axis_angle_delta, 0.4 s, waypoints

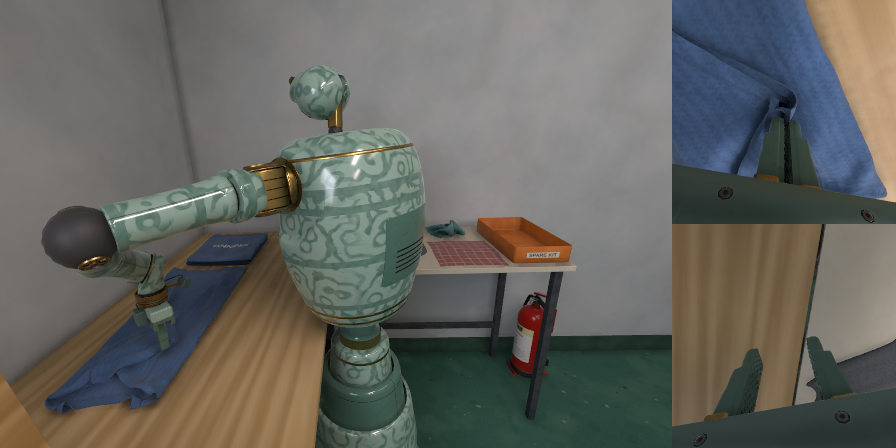R 475 -383 966, 18 -3 -98, -50 -87 -6, 43. L 289 434 840, 1 1 -100, -100 5 -1, 3. Base. Camera -504 629 1357, 65 -70 -31, -74 -67 -4

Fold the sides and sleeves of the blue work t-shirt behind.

right position: -0.1 0.0 0.0
left position: 0.5 0.2 0.7; rotation: -0.43 0.55 0.71 0.1; gripper: 0.6
base: 0.0 0.0 0.0
